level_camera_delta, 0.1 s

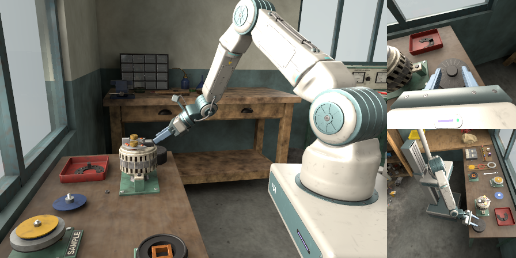R -129 317 1001, -81 59 4, 5 0 100, 50. Base. Camera 412, 1 27 96, 100 -2 0

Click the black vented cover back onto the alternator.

R482514500500500500512
